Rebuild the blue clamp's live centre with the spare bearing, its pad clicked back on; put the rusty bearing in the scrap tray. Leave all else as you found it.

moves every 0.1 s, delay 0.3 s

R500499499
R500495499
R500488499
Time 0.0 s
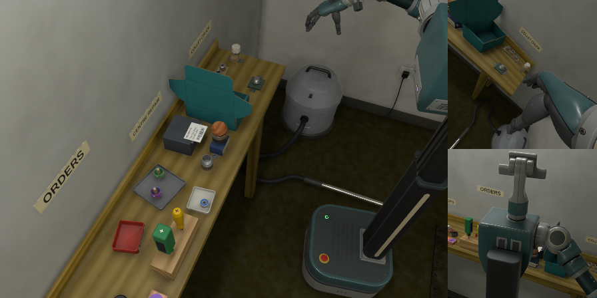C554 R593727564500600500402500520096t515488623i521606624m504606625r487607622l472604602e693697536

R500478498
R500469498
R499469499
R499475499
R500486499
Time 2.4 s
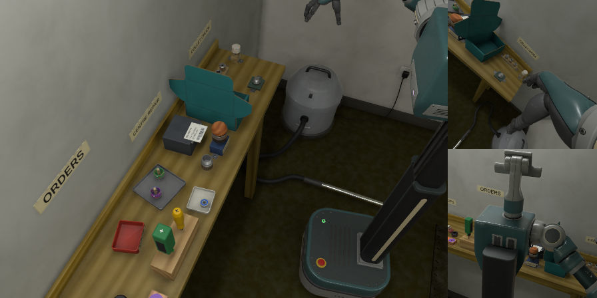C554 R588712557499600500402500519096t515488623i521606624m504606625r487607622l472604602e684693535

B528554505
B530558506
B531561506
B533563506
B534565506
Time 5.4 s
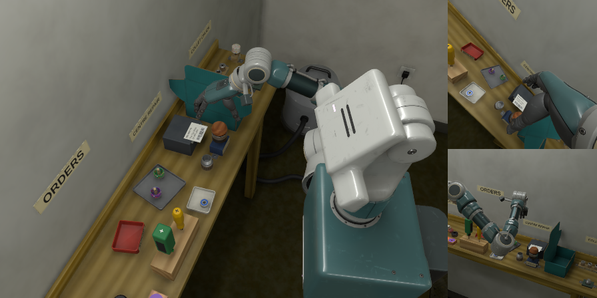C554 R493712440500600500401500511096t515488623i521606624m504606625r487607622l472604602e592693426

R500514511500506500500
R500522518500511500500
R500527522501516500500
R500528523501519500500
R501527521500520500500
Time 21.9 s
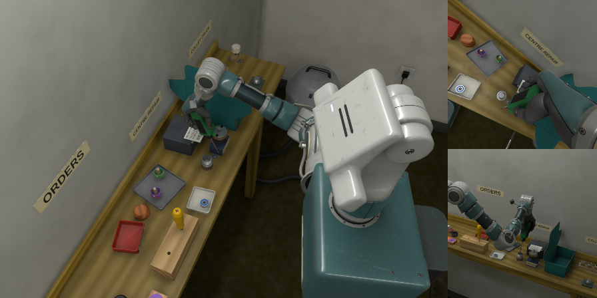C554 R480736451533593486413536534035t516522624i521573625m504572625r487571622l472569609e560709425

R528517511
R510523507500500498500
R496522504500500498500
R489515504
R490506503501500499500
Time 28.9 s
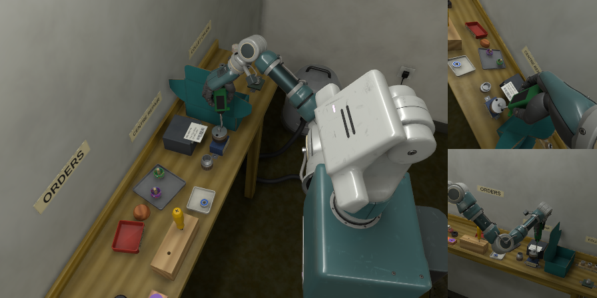C554 R494729471502600502401502486035t515522624i521573625m504572625r488572621l472569609e573706425

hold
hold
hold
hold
R501497498
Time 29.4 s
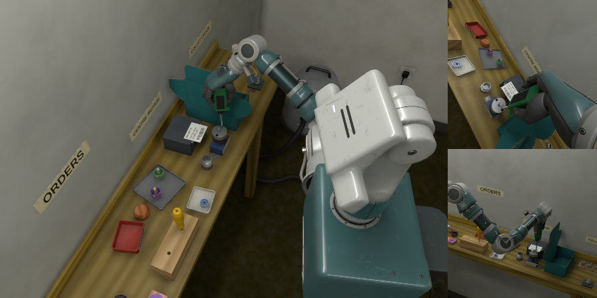C554 R494729471502600502401502486035t515522624i521573625m504572625r488572621l472569609e573706425

R501491498
R502485496
R503482493
R503485489
R503490488
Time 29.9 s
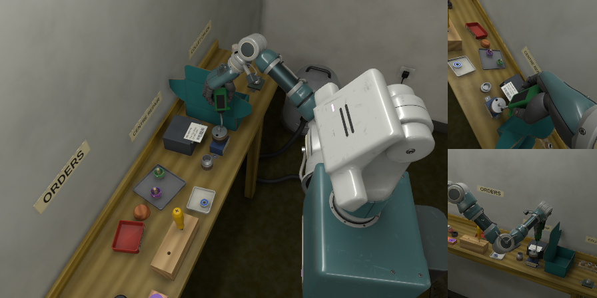C554 R495727471502600502401503486035t515522624i521573625m504572625r488572622l472569609e573706425

R502495491
hold
hold
hold
R501500505
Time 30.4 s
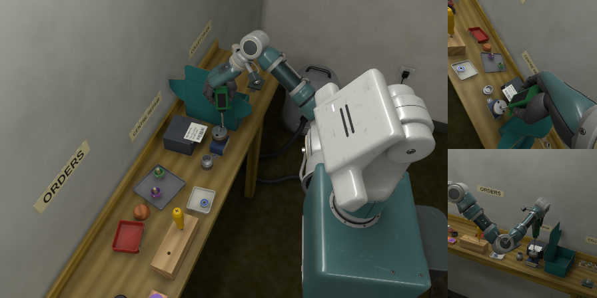C554 R496722467502600502401503486035t515522624i521573625m504572625r488572622l472569609e574705425

R501502510
R498504512
R496505509
R497504504
R499503500
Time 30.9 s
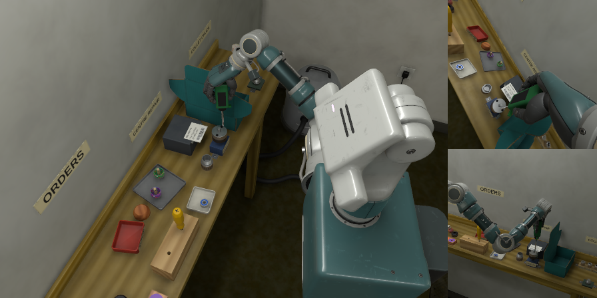C554 R496723469502600502401503486035t515522624i521573625m504572625r488572622l472569609e574705426

R500503498
R501506498
R501508499
R501508499
R501507499
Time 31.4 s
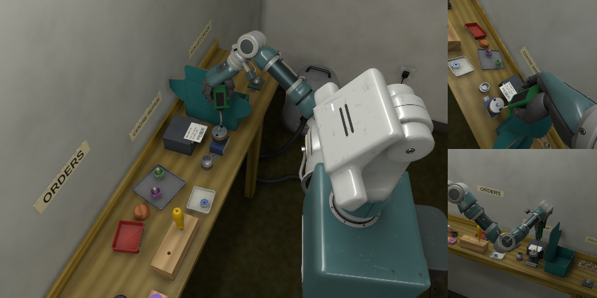C554 R494727472502600502401503486035t515522624i521573625m504572625r488572622l472569609e572705426

hold
hold
hold
hold
R501506498
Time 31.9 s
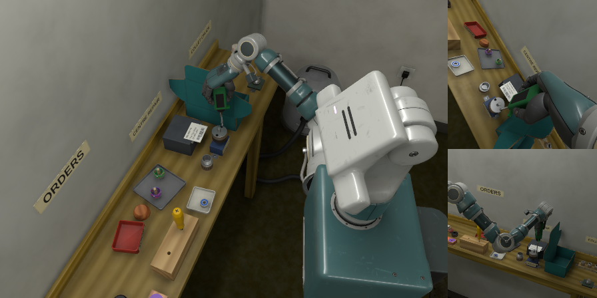C554 R494728472502600502401502486035t515522624i521573625m504572625r488572622l472569609e572705426

hold
hold
hold
hold
hold
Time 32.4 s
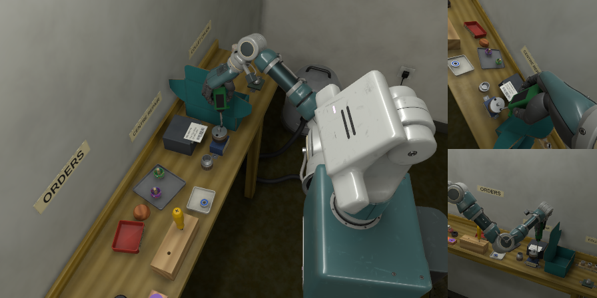C554 R494728472502600502401502486035t516522624i521573625m504572625r488571621l472569609e572705426

hold
hold
hold
hold
hold
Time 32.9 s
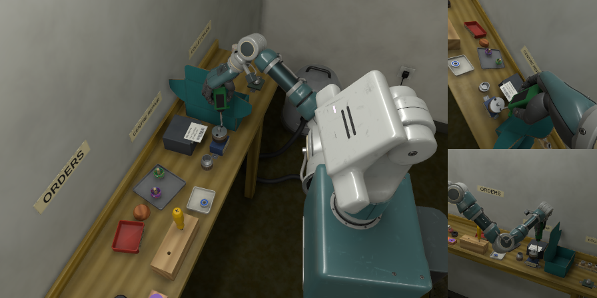C554 R494728472502600502401502486035t516522624i521573625m504572625r488571621l472569609e572705426

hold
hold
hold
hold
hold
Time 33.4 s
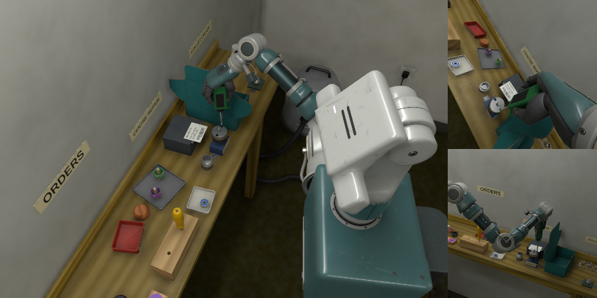C554 R494728472502600502401502486035t516522624i521573625m504572625r488571621l472569609e572705426

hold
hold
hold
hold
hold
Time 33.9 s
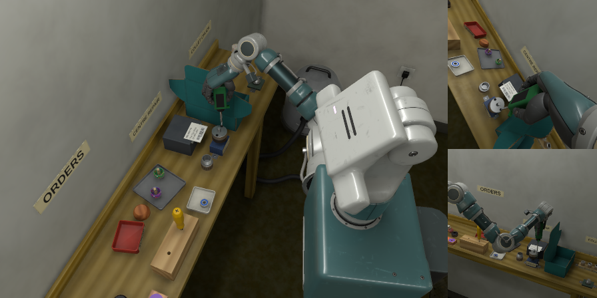C554 R494728472502600502401502486035t516522624i521573625m504572625r488571621l472569609e572705426

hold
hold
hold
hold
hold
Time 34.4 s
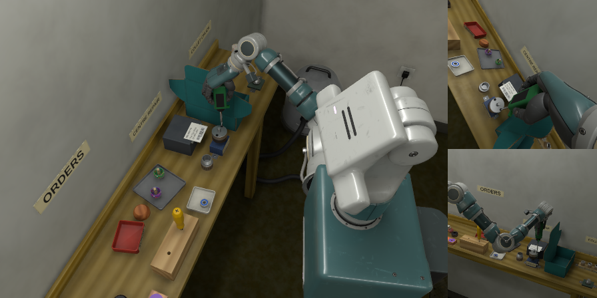C554 R494727472502600503401502486035t516522624i521573625m504572625r488571621l472569609e572705426

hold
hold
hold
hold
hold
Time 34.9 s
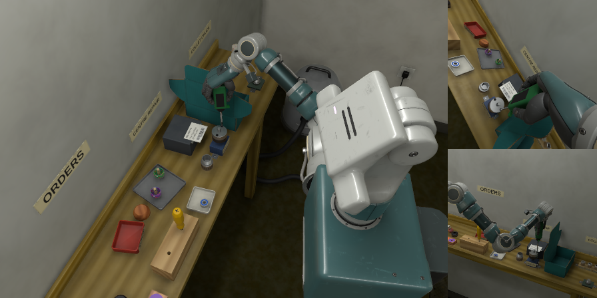C554 R494727472502600503401502486035t516522624i521573625m504572625r488571621l472569609e572705426

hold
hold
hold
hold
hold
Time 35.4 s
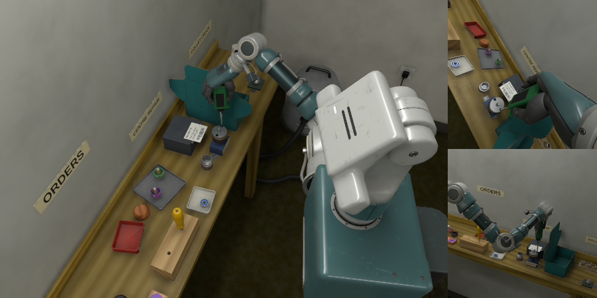C554 R494727472502600503401502486035t515522624i521573625m504572625r488571621l472569609e572705426

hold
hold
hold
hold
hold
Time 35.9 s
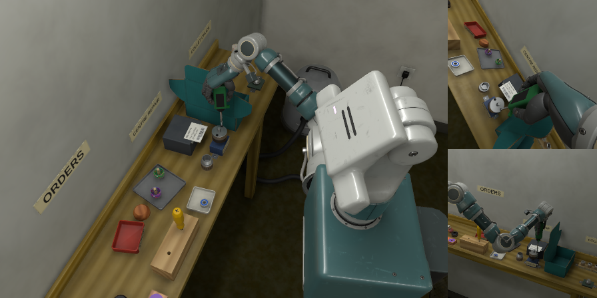C554 R494728472502600503401502486035t515522624i521573625m504572625r488571621l472569609e572705426

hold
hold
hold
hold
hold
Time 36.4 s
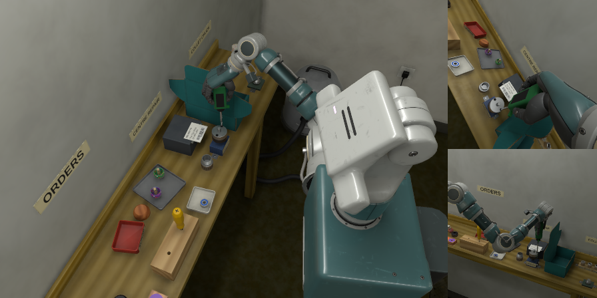C554 R494728472502600503401502486035t515522624i521573625m504572625r488571621l472569609e572705426

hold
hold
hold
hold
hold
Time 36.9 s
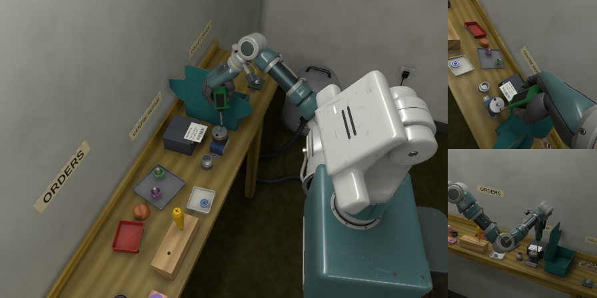C554 R494728472502600503401502486035t515522624i521573625m504572625r488571621l472569609e572705426

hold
Rt502543481i498473491r501495500
hold
hold
Ri501474492r501494499
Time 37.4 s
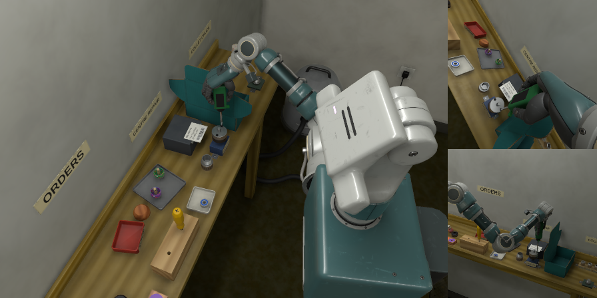C554 R494728472502600503401502486035t515522624i521573625m504572625r488571621l472569609e572705426

hold
R501503499
R501497499
R501491497
R502485494
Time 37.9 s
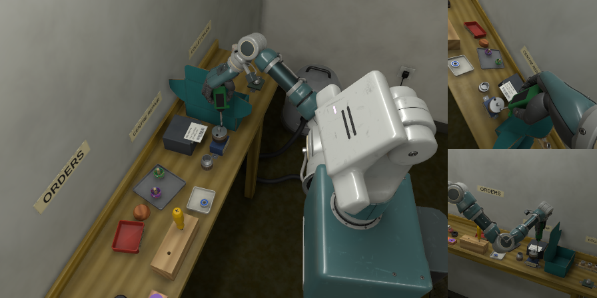C554 R494728472502600503401502486035t515522624i520573625m504572625r488571622l472569609e572705426

R503484490
R503488487
R502494489
hold
R501498499
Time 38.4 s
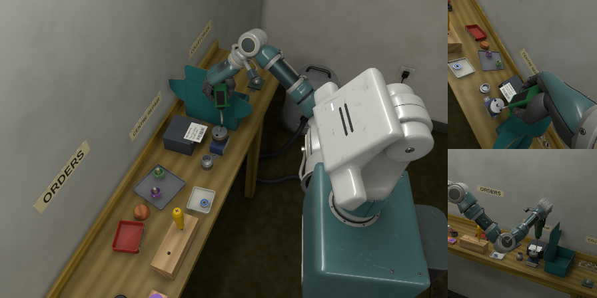C554 R495723470502600502401503486035t515522624i520573625m504572625r488571622l472569609e573704426

hold
R501498499
R500500501
R500502506
R499503508t501543481
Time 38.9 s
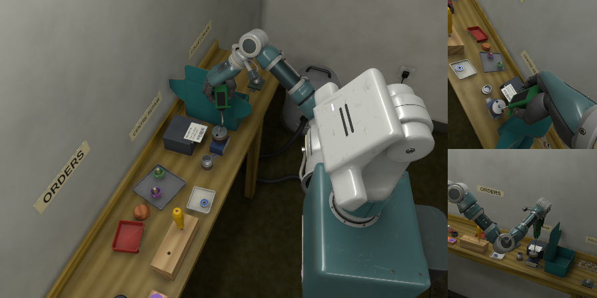C554 R495722469502600502401503486035t515522624i520573625m504572625r488571622l472569609e574705426

R497504508
R498503504
R499502500
R500503498
R501505498
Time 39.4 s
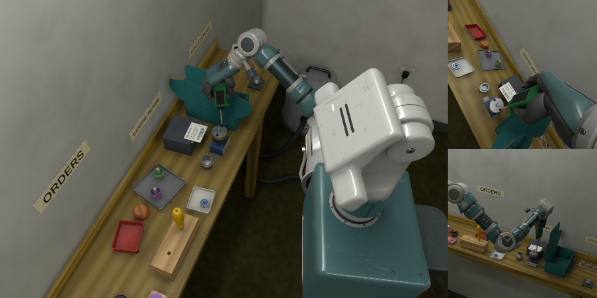C554 R494725473502600502401503486035t515522624i520573625m504572625r488571622l472569609e572704427

R501507499
R501509499
R502509498
R502509499
hold
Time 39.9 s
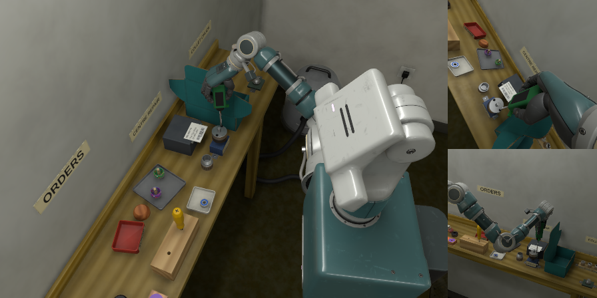C554 R494727473502600502401502486035t514522624i520573625m504572625r488571622l472569609e572705426

hold
hold
Rt502543482r500493498
hold
hold
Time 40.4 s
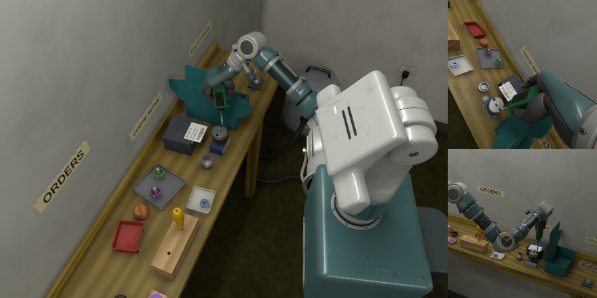C554 R494727473502600503401502486035t514522624i520573625m504572625r488571622l472569609e572704427

hold
hold
hold
hold
hold
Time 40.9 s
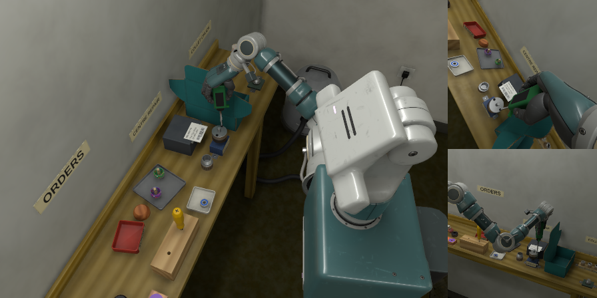C554 R494727473502600502401502486035t514522624i520572625m504572625r488571622l472569609e572705426

hold
hold
hold
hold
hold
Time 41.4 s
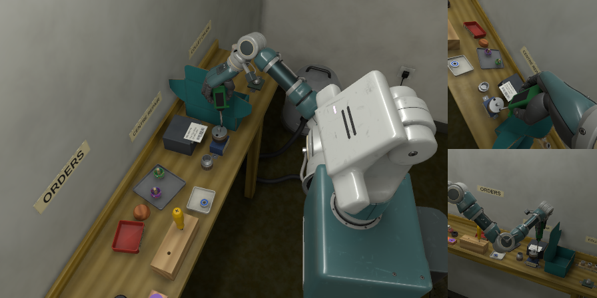C554 R494727473502600502401502486035t514522624i520572625m504572625r488571622l472569609e572705426

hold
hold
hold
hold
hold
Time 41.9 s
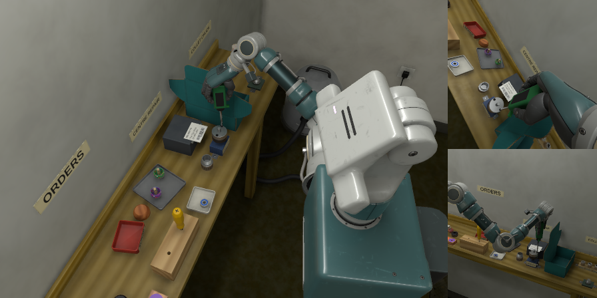C554 R494727473502600502401502486035t514522624i520572625m504572625r488571622l472569609e572705426

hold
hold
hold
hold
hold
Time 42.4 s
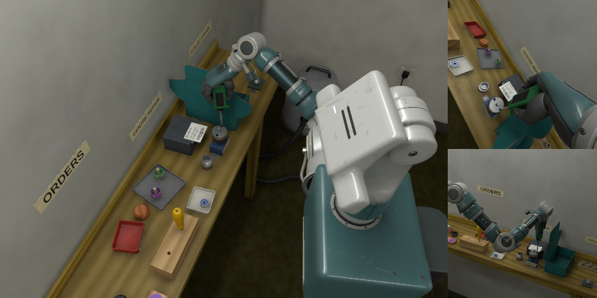C554 R494727473502600502401502486035t514522624i520572625m504572625r488571622l472569609e572705426

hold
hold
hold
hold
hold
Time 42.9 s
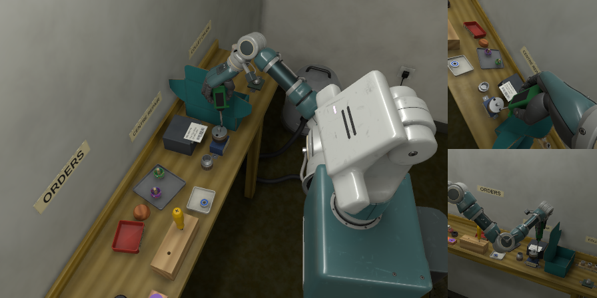C554 R494727473502600502401502486035t514522624i520572625m504572625r488571622l472569609e572705426

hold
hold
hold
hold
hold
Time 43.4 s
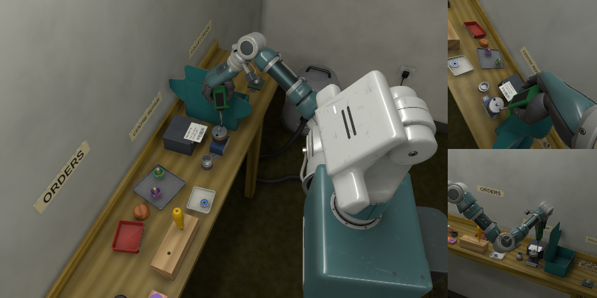C554 R494727473502600502401502486035t514522624i520572625m504572625r488571622l472569609e572705426

Rt503543482
hold
hold
hold
hold
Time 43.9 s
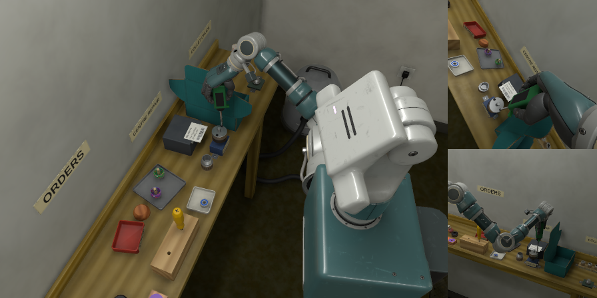C554 R494727473502600502401502486035t514522624i520572625m504572625r488571622l472569609e572705426

hold
hold
hold
hold
hold
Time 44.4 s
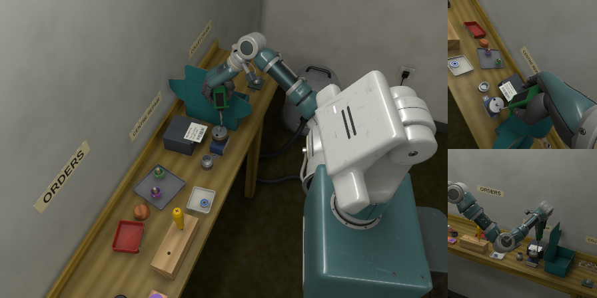C554 R494727473502600502401502486035t515522624i520572625m504572625r488571622l472569609e572705426

R501499498
R500493498
R496488499
R492484498
R489487493
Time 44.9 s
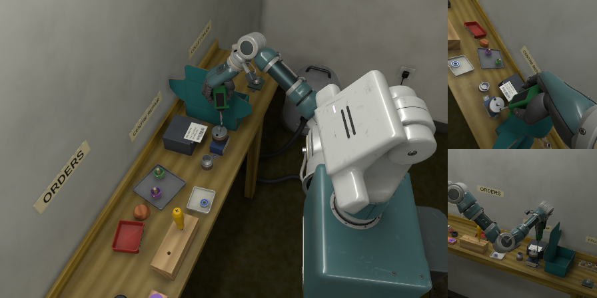C554 R494727473502600502401503486035t515522624i520572625m504572625r488571622l472569609e572705426

R487492489
R491495484
R497496482
R505498484
R509498488
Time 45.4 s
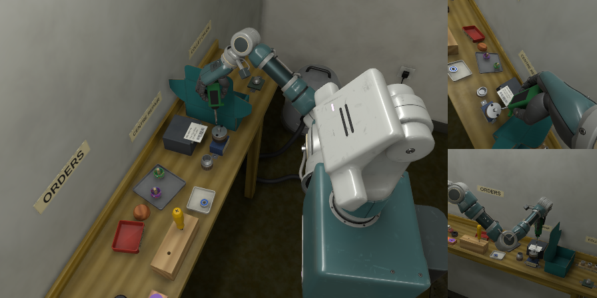C554 R489723470502600502401503486035t515522624i520572625m504572625r488571622l472569609e570703428

R508498493
hold
R501498499
hold
hold
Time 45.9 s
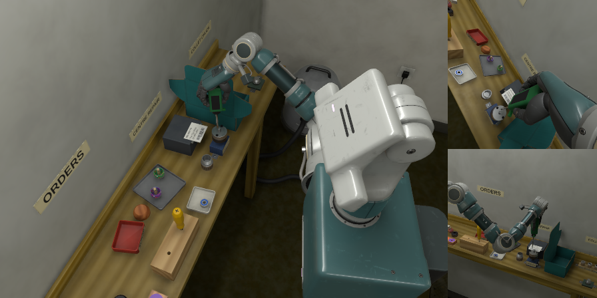C554 R491722465502600502401502486035t515522624i520572625m504572625r488571622l472569609e572705426

R500501496
R499504493
R499505492
R500504493
R501503496
